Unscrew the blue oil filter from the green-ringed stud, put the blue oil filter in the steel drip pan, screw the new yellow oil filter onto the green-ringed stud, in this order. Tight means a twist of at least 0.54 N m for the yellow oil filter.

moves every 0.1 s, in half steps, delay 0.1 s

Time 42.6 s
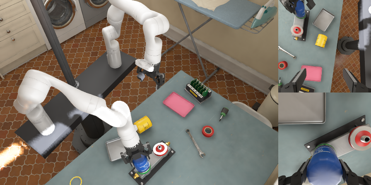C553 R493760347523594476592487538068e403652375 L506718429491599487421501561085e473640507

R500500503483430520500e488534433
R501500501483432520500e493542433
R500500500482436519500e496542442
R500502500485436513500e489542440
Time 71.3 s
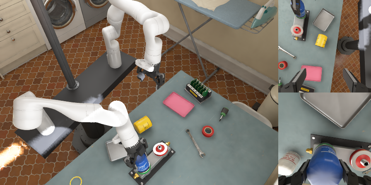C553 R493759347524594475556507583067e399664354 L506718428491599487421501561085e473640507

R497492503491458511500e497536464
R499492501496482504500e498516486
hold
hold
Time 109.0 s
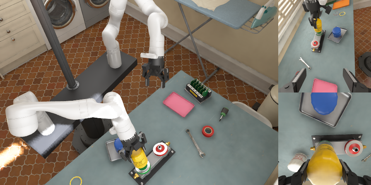C553 R490749349524594476573499569067e395665350 L514723429497580440422536551085e477632541

R501504499499498501500 L519496550522484477500
R500498500 L518498546521484478500
L515496540518486481500
L513498529513490485500
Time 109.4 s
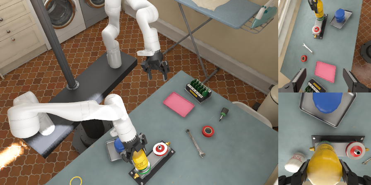C553 R491750349524594475571501571067e396666350 L518722440517587453422541548085e465629542

L506498519509494489500
L502502509
hold
L500500500501500499500
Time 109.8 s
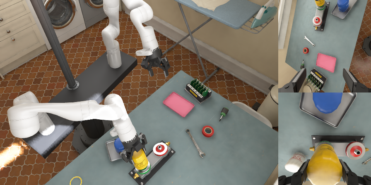C553 R491750349524594475571501571067e396666350 L520721445526588460423544546085e461628542

hold
hold
R501506499 L499500499
R504514496501498501500
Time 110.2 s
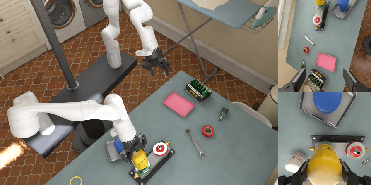C553 R491750349524594475571501571067e396666350 L520721445527588461423544547085e461628542

R504516496
R503510497
R504510499
R501512499
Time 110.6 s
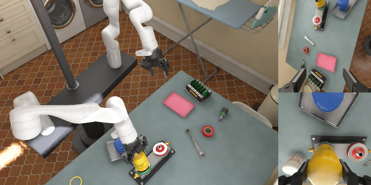C553 R492753348523594476570501571067e397668349 L520721445527588461423544547085e461628542

R503514497
hold
hold
R503514497507526493500e499486514
R501514499513550485500e500464535
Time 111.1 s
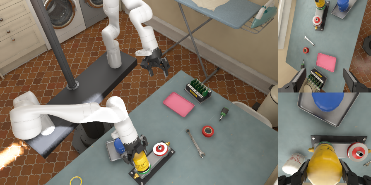C553 R492753348523594476570501571067e397667349 L520721445527588461423544547085e461628542

R501514499515558484500e502458547
R501514499516560485500e507460553
R501514499516562485500e511462557
R503514500518564484500e514466560
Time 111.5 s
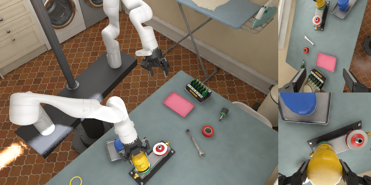C553 R492753348524594476592486536067e397658359 L520721445527588461423544547085e461628542

R503512500518568484500e517470563
R503512500516570482500e520474566
R503512500516572482500e522478569
R503512500518572481500e525484569
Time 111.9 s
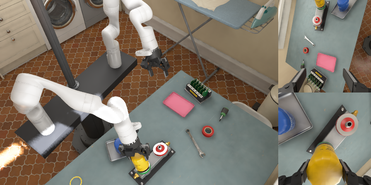C553 R492753348524594476595472483067e399650373 L520721445527588461423544547085e461628542

R504512499518574481500e527488568
R504512499518574481500e528494566
R504510499516566482500e528498561
R504510499513560485500e526502549
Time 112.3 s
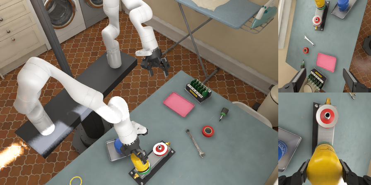C553 R492754348524594476565466432067e404647388 L520721445527588461423544547085e461628542

R504510499512556486500e521504535
R506510497513556485500e516506523
R506510497513556485500
R506510497513556485500
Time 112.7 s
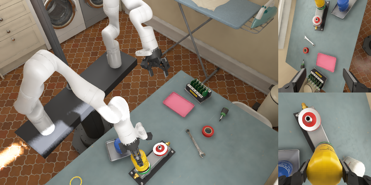C553 R492754348524594476526470408067e407646396 L520721445527588461423544547085e461628542

R506508497513556485500
R506508497513556485500
R506508497515556487500
R504508496515556487500
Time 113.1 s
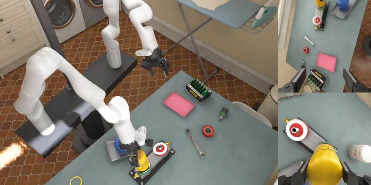C553 R492754348524594476481480404067e408647400 L520721445527588461423544547085e461628542

R504508496513556485500
R504508496513558485500
R504508496513558485500
R504508496513558485500
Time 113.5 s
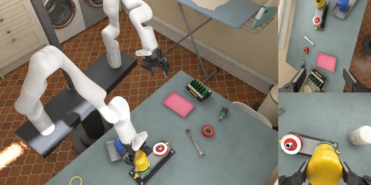C553 R492754348524594476441495419067e410647404 L520721445527588461423544547085e461628542

R504508496513558485500
R504508496513558485500
R504508496515558487500
R503508494515558487500
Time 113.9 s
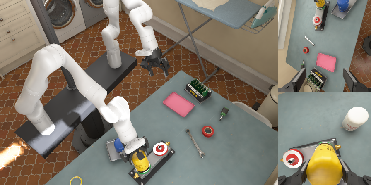C553 R492754348524594476412511453067e412648408 L520721445527588461423544547085e461628542

R503508494512556486500
R503508494512556486500
R503508494513558488500
R503508494515558487500
